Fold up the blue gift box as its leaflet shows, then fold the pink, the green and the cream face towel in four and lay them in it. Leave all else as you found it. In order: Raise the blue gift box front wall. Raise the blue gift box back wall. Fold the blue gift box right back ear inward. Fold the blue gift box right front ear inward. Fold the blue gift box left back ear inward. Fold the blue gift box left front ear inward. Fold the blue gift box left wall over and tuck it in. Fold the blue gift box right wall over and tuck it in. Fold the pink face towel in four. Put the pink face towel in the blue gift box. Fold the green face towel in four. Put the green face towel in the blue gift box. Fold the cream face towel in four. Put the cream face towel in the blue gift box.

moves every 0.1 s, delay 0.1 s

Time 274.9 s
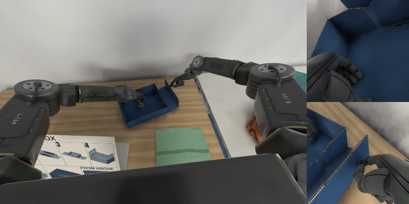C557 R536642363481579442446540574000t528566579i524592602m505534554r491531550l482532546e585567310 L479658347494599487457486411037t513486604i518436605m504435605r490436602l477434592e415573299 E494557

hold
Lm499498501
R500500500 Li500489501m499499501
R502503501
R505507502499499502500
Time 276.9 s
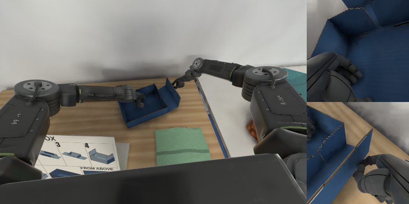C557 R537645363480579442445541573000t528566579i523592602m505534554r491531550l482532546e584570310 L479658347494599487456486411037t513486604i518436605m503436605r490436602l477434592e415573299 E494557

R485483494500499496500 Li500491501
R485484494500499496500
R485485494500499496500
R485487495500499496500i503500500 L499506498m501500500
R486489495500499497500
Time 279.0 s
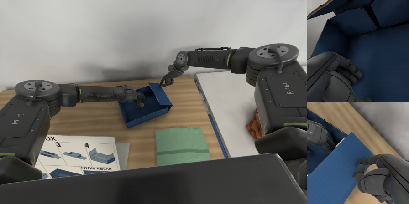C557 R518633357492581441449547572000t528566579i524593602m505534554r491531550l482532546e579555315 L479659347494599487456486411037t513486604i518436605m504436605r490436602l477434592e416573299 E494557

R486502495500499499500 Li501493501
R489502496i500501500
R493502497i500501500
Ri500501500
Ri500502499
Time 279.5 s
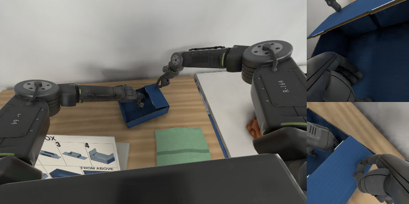C557 R513633355494581442449548572000t528566579i524592602m505534554r491531550l482532546e576554316 L479658347494599487457486411037t513486604i518436606m504436605r490436602l477434592e416573299 E494557

Li500493500
hold
Ri500501500
L499502497
L498496497
Ri500502499 L497489497499498501500i499494501
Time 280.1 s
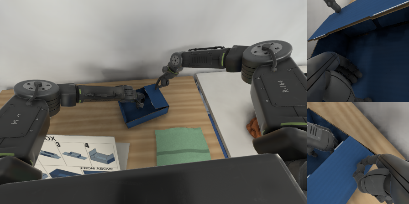C557 R513633355494581441449548572000t528566579i524592602m505534554r491531550l482532546e576554316 L479658347494599487457486411038t513486604i518435605m504436605r490436602l477434592e415573299 E494557

L496481497500495500500i499496501e494488501
Ri500503499 L495476496501493500500i500504500
L495474494502491500500i500506500
L496474494502490499500i500506500
L496475493502489499500i500503500
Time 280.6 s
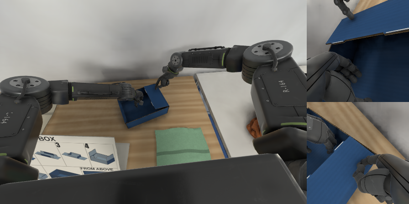C557 R513633354494581441449548572000t528566579i524592602m505534554r491531550l482532546e576554316 L477650345495599488464487407038t513486604i518434606m504436605r490436602l477434592e412568298 E494557

Ri500502499 L498476492502489498500
L500478491502489498500
L503478490503489497500
L505479489503488496500
Ri499503500 L508481489503488496500
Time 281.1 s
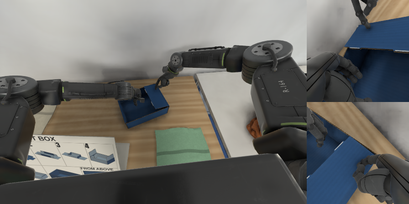C557 R513633354494581441449548572000t528566579i524592602m505534554r491531550l482532546e576554316 L477640342500600491480491402037t513486604i518436606m504436605r490436602l477434592e407566296 E494557

L510483489503487496500e502501501
L512486491503487496500e507501504
L513488493503487496500
L514491495503487496500
Ri500502498 L516492496503487496500e514504507
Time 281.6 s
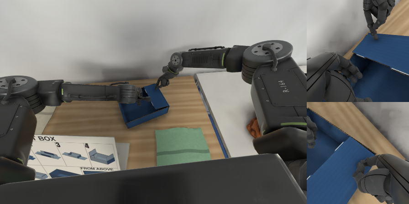C557 R513633354494581441449548572000t528566579i524593603m505534554r491531550l482532546e576554316 L482633338508600496499496400037t513486604i518436606m504436605r490436602l477434592e408566297 E494557

Ri500501499 L518493497503487496500e519498511
Ri500503498 L520494498503487497500e524493514
Ri500502499 L521496498502487497500e527491515
L522497499502487497500e530490515
Ri500501499 L525498501502488497500e533489515
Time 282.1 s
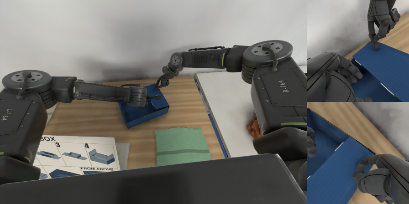C557 R513633354494581441449548572000t528566579i524593602m505534554r491531550l482532546e576554316 L491631338513599502518500402037t513486604i518436606m504436605r490436602l477434592e416566301 E494557

L528499504502490498500e536490514
Ri500500499 L529500507501491498500e539489513
L527500508501492499500e538489511
Ri500501500 L520504507501493499500e532489508
Ri500500501 L509512503e520496504
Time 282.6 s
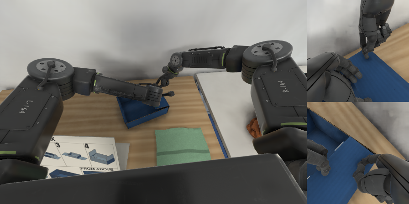C557 R513633354494581441449548572000t528566579i524593601m505534554r491531550l482532546e576554315 L502631340516599506533501406037t513486604i518436606m504436605r490436602l477434592e431561307 E494557

L500517501501497499500e509503501
L494520499500498498500e501509499
Ri500499500 L494516499500498498500
hold
Ri500499500 L498503499
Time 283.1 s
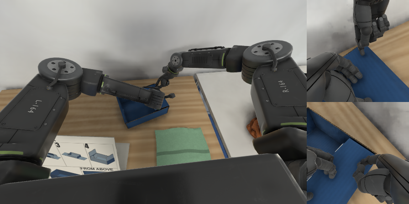C557 R513634354494581441449548571000t528566579i524593602m505534554r491531550l482532546e576554315 L503638341517598507537500407037t513486604i518436606m504437605r490436602l477434592e436562307 E494557

hold
hold
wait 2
L499501499m499499500
hold
hold
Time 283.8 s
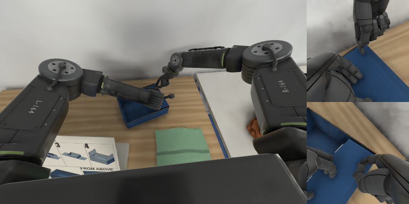C557 R513633354494581441449548571000t528566579i524592602m505534554r491531550l482532546e576554315 L502638341517598507537500407037t513486604i518436606m503437605r490436602l477434592e436562307 E494557

hold
R503497502499500500500
R506495504498500500500 Lm500498501
R511494506497499500500
R515495505496499500500
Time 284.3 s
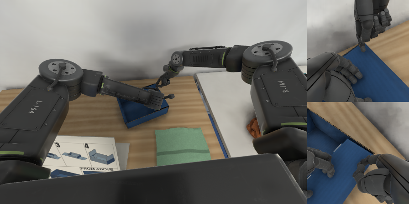C557 R514633355494580440449549571000t528566579i524592602m505534554r491531550l482532546e576555315 L502639341517598507537500407037t513486604i518436606m503437605r490436602l477434592e436562307 E494557

R519498502495498500500
R521502498495498499500
R521507494494498499500 Lm501499500
R518511492494498499500
R514515489495498500500
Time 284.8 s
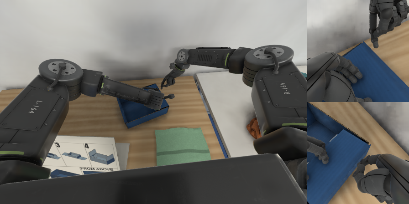C557 R522633356496576435448554566000t528566579i524592602m505534554r491531550l482532546e578557315 L502639341517598507537500407037t513486604i518436606m503436605r490436602l477434592e436562307 E494557

R509516486496498500500
R504515484
R499513483
R495508485499500500500e500501500
R492505487 Lm499499501
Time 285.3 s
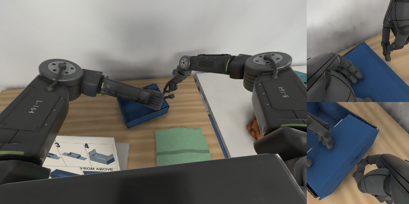C557 R525640350497572431446558562000t528566579i524592602m505534554r491531550l482532546e580561313 L502639341517598507537500407037t513486604i518436606m504436605r490436602l477434592e436562307 E494557

R493502492
R496500495
Ri500499501
Ri501499501
Ri501500501
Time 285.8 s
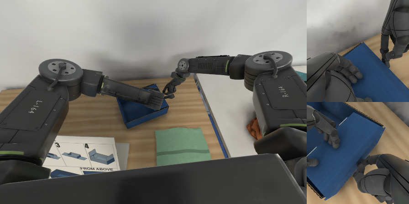C557 R524640347497571430446558561000t528566579i523592602m505534554r491531550l482532546e580560313 L502639341517598507537500407037t513486604i518436606m503436606r490436602l477434592e436562307 E494557

Ri501500500
hold
Ri501499500 Lm500500499
R498499498i502500500
hold
Ri502501499 L499499498
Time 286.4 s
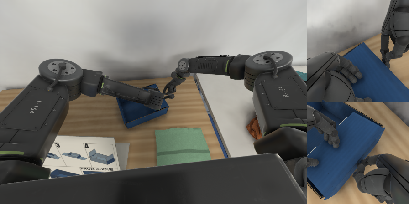C557 R524640347497571430447558561000t528566579i524592602m505534554r491531550l482532546e580560313 L502639341517598507537500407037t513486604i518436606m503436605r490436602l477434592e436562307 E494557

hold
Ri501501499 Lm501500501
hold
hold
L498503500501500499500
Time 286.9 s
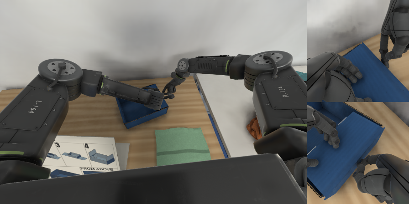C557 R524640347497571430446558561000t528566579i525592602m505534554r491531550l482532546e580560313 L502638341517598507537500407037t513486604i518436606m504436605r490436602l477434592e436562307 E494557

L497506501501499498500
L496508502501499497500
Ri500500501 L496509503501498496500
Ri499500500 L497509503501498496500
L498510504501497495500m499499500
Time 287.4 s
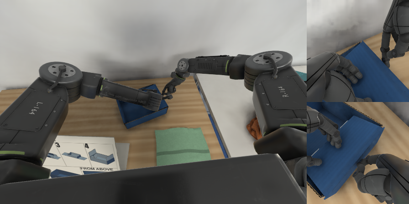C557 R524640347497571430446558561000t528566579i525593602m505534554r491531550l482532546e580560313 L501641342521597509538500408036t513486604i518436606m504437605r490436602l477434592e434564307 E494557

L499510504501497495500i500500499
L499511505501497495500
L500512506501497496500i500497500
L501513507501496496500i500495501
L503512508501496496500i500494501
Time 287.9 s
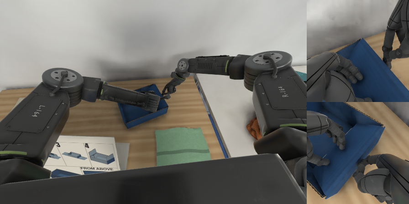C557 R524640347497571430446558561000t528566579i524592602m505534554r491531550l482532546e580560314 L501645345527596512543499410035t513486604i518440604m503436605r490436602l477434592e433569306 E494557

Ri501499501 L504510507501497496500i500494501e507508499
L504508506501497496500
L504506505i501495501
L503504503500499498500
hold
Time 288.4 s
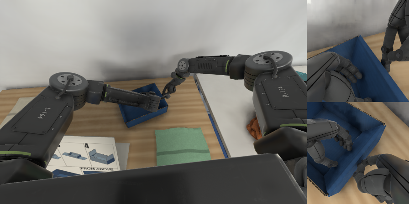C557 R524640347497571430447558562000t528566579i523592602m505534554r491531550l482532546e580560313 L503649348531594514547498412037t513486604i517436605m503436605r490436602l477434592e435572305 E494557

Ri502500500
hold
hold
L501501500
Ri503500499 L503501501500499499500
L505501501
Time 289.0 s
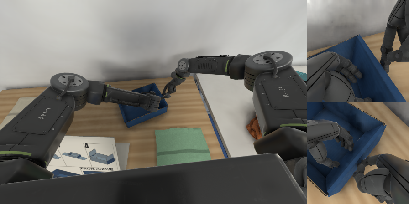C557 R524640347497571430447558562000t528566579i523592602m505534554r491531550l482532546e580560313 L503650348531594514547497412037t513486604i517436605m503436605r490436602l477434592e436573305 E494557

L506501502501499498500
L506501502501499498500
Ri503498501 L507500502i501499500
L507500502501500498500t500499501
L508500503t501499501
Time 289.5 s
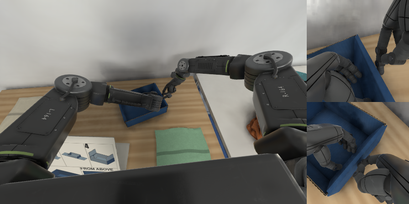C557 R524640347497571430447558562000t528566579i523592601m505534554r491531550l482532546e580560313 L506650349533593515548497412037t512486604i517434606m503436605r490436602l477434592e438574305 E494557

Ri504500500 L508500503i501500500
R498499498500499500500 L508500503500500499500
Ri506501500 L508500502t504499500i502500500
Ri506502499 L507500502i502501500
Ri507503499 Lt506499500
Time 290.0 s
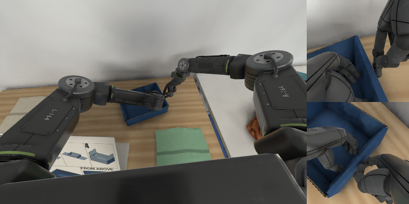C557 R524640348497572431448558562000t528566579i520590603m505534554r491531550l482532546e581560313 L508650350534593515549496413037t509485604i517435605m503436605r490436602l477434592e440575305 E494557

Lt507499500
Ri509504498 Lt508499500i503502501
Ri510504498 Lt509498501
Ri511505498
Ri511505498 Lt510498500i503502500
Ri512505497 Lt511498500
L505499501i503503500
Ri513506497 L505498501t511498500i503503500
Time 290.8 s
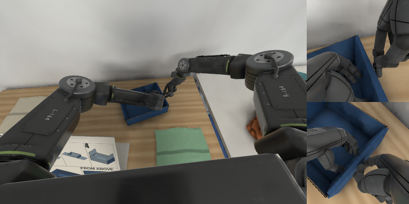C557 R524640348497572431448558563000t528566579i520590602m505534554r491531550l482532546e581560314 L508650351533593515549497413037t510485604i517435606m503436605r490436602l477434592e440575305 E494557

Ri514505497 L505497500t512498500
Ri515506497 L504495500
Ri515506497 L504494500t513498500i503504499
Ri515505497 L504494500
Ri516506496 L504495500
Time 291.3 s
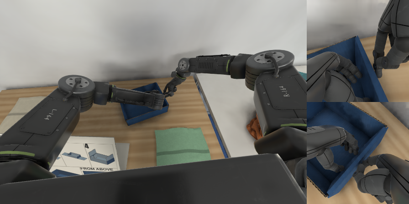C557 R525640348497572431448558563000t528566579i521591603m505534554r491531550l482532546e581559313 L508650350533593515549497413035t511484604i518436605m503436605r490436602l477434592e440575305 E494557

Ri517506496 L504496500t513500500
Ri517506496
Ri518506496 Li501503500
Ri518505495
Ri518504495 L505498499t513502499
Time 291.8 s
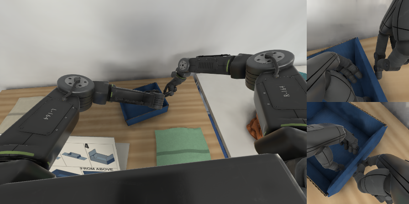C557 R525640348497572431449558563000t528566579i523592603m505534554r491531550l482532546e581559313 L508649351533593515549497413034t512483604i518437605m503436605r490436602l477434592e440574305 E494557

Ri517502496
Ri518504495
L502499498t513503500i502502500e502498501
L498499497501500498500e499497501
L495500495501500497500e492499499
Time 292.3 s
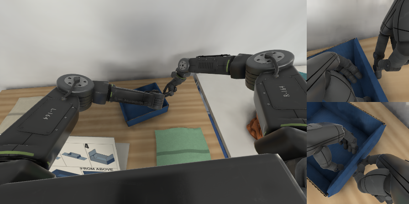C557 R525640348497572431449558563000t528566579i524592602m505534554r491531550l482532546e581559313 L508649350533593515549497413034t513484604i518437605m503436605r490436602l477434592e439574305 E494557

L492502494501501496500
R495499496 L492507494502501496500t509503500i501501500
Ri515503496 L492512495502501495500t507502501e488515493
Ri512502497 L494516495502500495500t504502501i500499501e489520491
Ri510501498 L495517496502500495500e491522490
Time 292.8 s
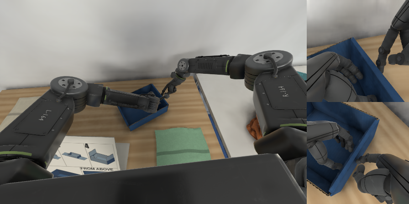C557 R524641347497572430448559562000t528566579i532597599m505534554r491531550l482532546e580560313 L504651349538591517548497412036t521486604i518439605m503436605r490436602l477434592e434575304 E494557

Ri508499499 L496516497502500496500t501501500e493521490
Ri507500499 L498513498501500497500t499500500i501497500e495518491
Ri506499500 L501508499501500498500t498499500e499514493
Ri505497500 L504505500t497498500i501496500e502512494
Ri504498500 L506502502t494498500i501495501
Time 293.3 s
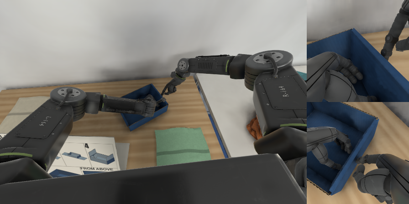C557 R524640347497572430448558562000t528566579i531597600m505534554r491531550l482532546e580560313 L503656348542588519548496413037t520487605i518439605m503436605r490436602l477434592e431582300 E494557

L508501503t493498500
Ri504497501 L510500503i501494502
Ri504497500 L511500504499501500500i502493502
Ri504498500 L512499504499501501500
Ri504498500 L512498504i503493501
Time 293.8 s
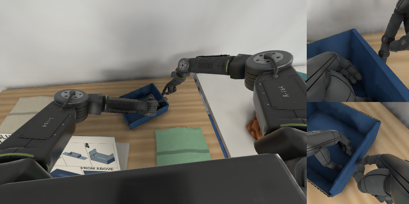C557 R524640348497572431448558563000t528566579i526595601m505534554r491531550l482532546e581560314 L505656349542589520549496413035t513485605i516439605m503436605r490436602l477434592e433585300 E494557

Ri504496501 L512497504499501501500i503493501
Ri505496501 L511496504i503493501
Ri506496501 L510495504
L508495503500502501500t502501500
Ri508497501 L506495502i505494500
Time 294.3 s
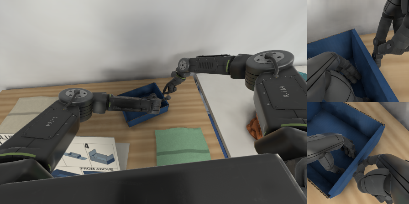C557 R524640348496573431448557563000t528566579i522593602m505534554r491531550l482532546e581560313 L508655350540590518549496413036t511484605i515436606m503436605r490436602l477434592e436584300 E494557

Li506495500
Ri509497501 Lt503501500
hold
Ri510499500 Lt505499500i504498500
Lt506499500
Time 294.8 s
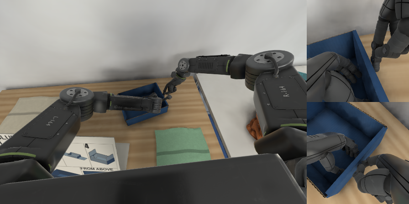C557 R524640348497572431448558563000t528566579i522590603m505534554r491531550l482532546e581560313 L509654350539590518549496413038t510486604i518434606m503436605r490436602l477434592e437584301 E494557

Ri511500499 L503498501i504499500
L504497502t507498500
Ri511500499 L506497502500500501500t505497500i501499500
Ri512501498 L507496503t503490499i499504500m500502500
L507496502500500502500t503483497i499508499m500504499
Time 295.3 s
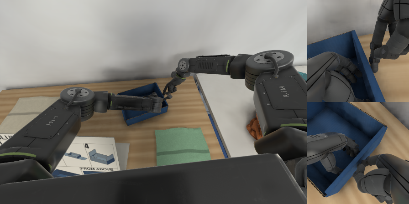C557 R524640348497572431448558563000t528566579i523590603m505534554r491531550l482532546e581560313 L509654350538591517549496413038t510486604i518434605m503436605r490436602l477434592e437584301 E494557

Ri511502498 L506496502500501502500t505480496i500511499m501505499
Ri510502498 L507497502499501502500t505489498i501508499m500502499
L507497502t503500500i501505499
L507497501499501501500t502507502i502501500m500498501
Ri509506497 L506498501t503509502i501499500
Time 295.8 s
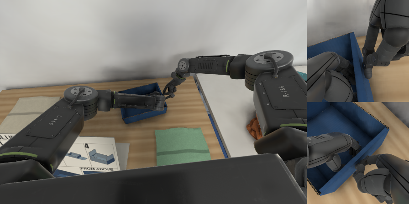C557 R524641347497572431448558562000t528566579i526586603m505534554r491531550l482532546e581560313 L511653351535592516549496413017t509470601i516441604m503440604r490436602l477434592e440583302 E494557

Ri509508497 L506498501500501501500t504509503m500498501
Ri508509497 L505498500t504510503i502497501m500498500
Ri508510496
Ri508511496 Lt505509502i502497501
Ri508512496 Lt505509502
Ri508513495
Ri508515493 Lt505509502
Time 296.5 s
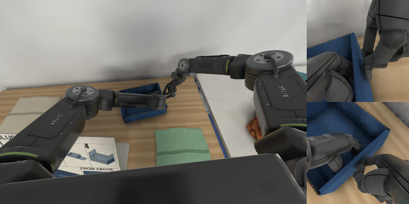C557 R524641347497572430448558562000t528566579i524585604m505534554r491531550l482532546e581560313 L511653352533593515549497413023t507474602i516440605m503437605r490436602l477434592e442583302 E494557

R496501497i509517492 L504500499i502498500
R496503497 L504502499
R496504497i509516492 L504504499
R495504497i510514493 L504504498
R495504498 L504506499
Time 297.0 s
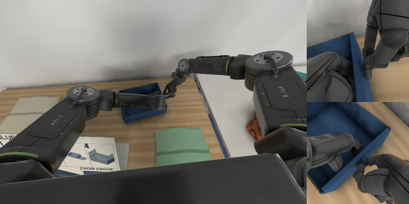C557 R525641347497572431448558562000t528566579i523590603m505534554r491531550l482532546e580560313 L511654352533593515549497413026t507475603i516437605m503437605r490436602l477434592e442583302 E494557

R495504498i511514492 L504507499t506508502
R496503498 L503505499e505501500
R498502498 L501504498e503499501
R500501499i512514492 L499501498
R501499499 L498500498
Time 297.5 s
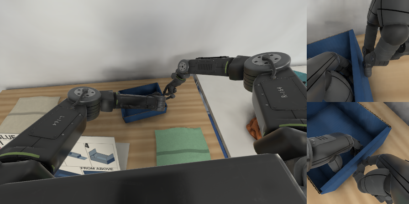C557 R525642348497572431448558562000t528566579i523592602m505534554r491531550l482532546e580561314 L511656352534593516549497413029t507478603i517436605m503437605r490436602l477434592e443584302 E494557

R502497499501499501500i511511493
R503495499503500501500i509506495 L500499497
R505492500505502501500i507503496
R504489501506503501500i506500498
R502485503506503501500i505499499
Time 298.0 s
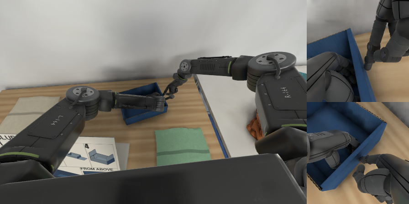C557 R527641347496573432448557564000t528566579i530602597m505534554r491531550l482532546e583560312 L510656351534593515548497412032t510481604i518436605m503437605r490436602l477434592e442583301 E494557

R499482504505504501500i501501498
R495481506505504501500i498500499
R492482506505505501500i497500499
R489486505505505501500i497500499 Lt501502500i500499500m500499500
R486491504505505501500i495499500e495491503 Lt500502500
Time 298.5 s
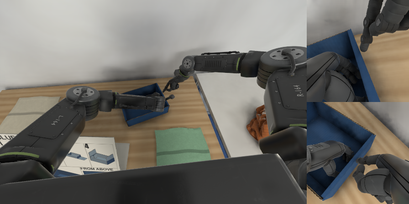C557 R526635350492579439451550571000t528566579i531597600m505534554r491531550l482532546e587555311 L510656351534593515548497412033t512483605i518437605m503437605r490436602l477434592e442583301 E494557

R485495502504505500500i495499500
R485497501504504500500i496499500
R490499500i498499500
hold
hold
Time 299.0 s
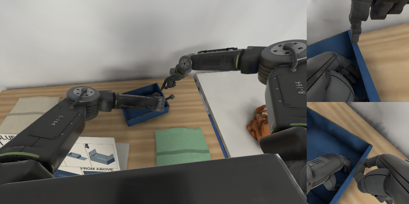C557 R520633352487582444456546577000t528566579i524591603m505534554r491531550l482532546e585552312 L511656351534593515548497412036t512485605i518436605m503436605r490436602l477434592e442583301 E494557

hold
R499499498501499499500
R499499498502499497500
R498500497503498496500
R498501496504498495500
R498502496504497494500
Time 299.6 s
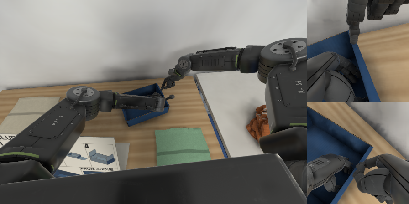C557 R520633352490584446456545578000t528566579i524590604m505534554r491531550l482532546e584551312 L511656351534593515548497412036t512485605i518436605m503436605r490436602l477434592e442583301 E494557

R498503497505497494500
R498507497504498496500
R498509497503499497500
R499507497502500499500
Ri500503498
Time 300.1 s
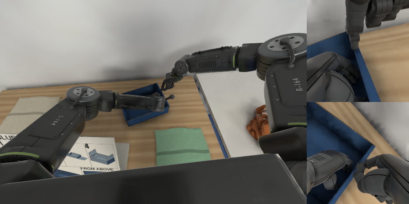C557 R520635351497587451457543579000t528566579i524589604m505534554r491531550l482532546e582549313 L511656351534593515548497412036t512485605i518436605m503436605r490436602l477434592e442583301 E494557

R500505498i500504498
Ri499504497
Ri499504497
Ri499505496
Ri498505496 L500499500
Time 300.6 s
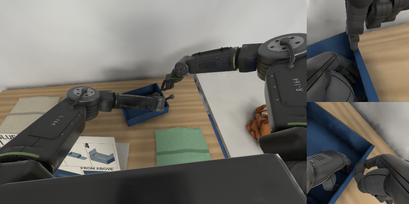C557 R519636352496588453456541580000t528566579i525589604m505534554r491531550l482532546e582549314 L510656352534593515548497412036t512485605i518436605m503436605r490436602l477434592e442583302 E494557

Ri498505495 L502500501t501500500
Ri498506495 L503500502
Ri498507496 L503500501
Ri499509496 L503499501
Ri499505499 Lt502500500
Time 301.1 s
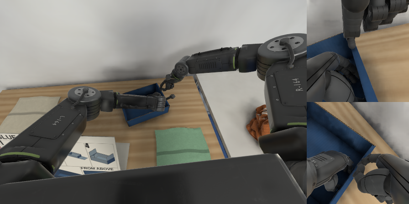C557 R520636352497588453456541580000t528566579i524591599m505534554r491531550l482532546e582549314 L511656352534593515548497412036t511485604i518436605m503436605r490436602l477434592e443584302 E494557

Li500501500
Ri499504500 Lt502500500
hold
Ri500504500 Lt503500500
R500503498i500504500 L500499499t503504500i501498500m500497500r500497500l500497500
R500499498 L494497497t503506500i501496500m500496500r500495500l500495500
R500495498i500506499 L488494495t503507500i501495500m500496500
R500490499499500498500i500505499 L482490493499502502500t503506500
